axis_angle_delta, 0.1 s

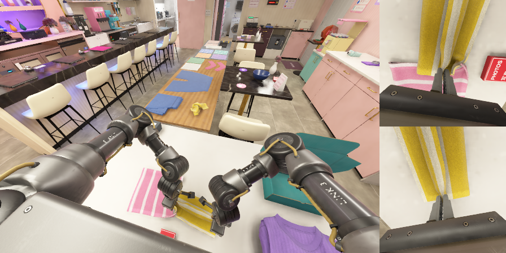R 259 -70 39, 0 0 -100, 99 -14 0, 4. L 288 142 43, 0 0 -100, -99 13 0, 5. Base. Head 15 45. Camera 129 21 755, 68 19 -71, 26 -97 0

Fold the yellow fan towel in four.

right position: -0.8 0.2 -1.2; gripper: 0.0
left position: -0.8 0.2 -1.2; rotation: -0.43 -0.36 -0.83 0.1; gripper: 0.4
base: 0.0 0.0 0.0
